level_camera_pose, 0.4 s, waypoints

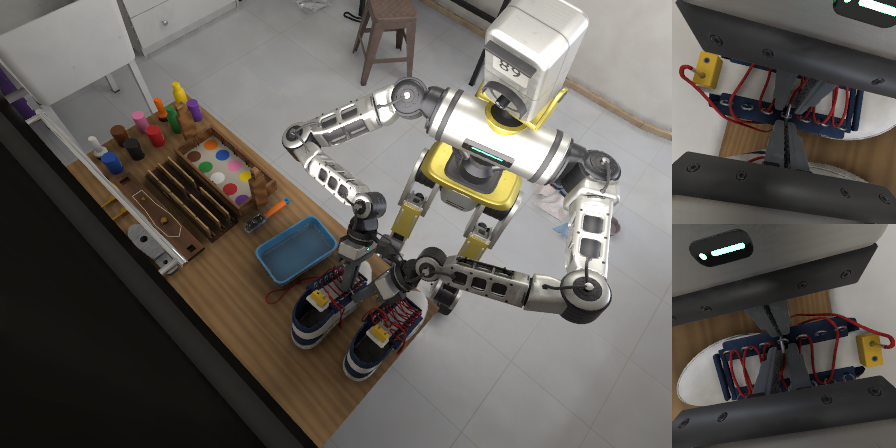R 79 960 367, -18 76 -62, -53 -61 -59, 13. L 105 966 338, -69 72 -11, 53 60 59, 3. Base. Camera 1859, 5 87 49, 100 -5 0
R520740342482576438447439441013 L526741335431572489553560559003 B500500500

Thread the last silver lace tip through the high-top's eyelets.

R520738343483576438447440441018 L527742333432572486553561559000
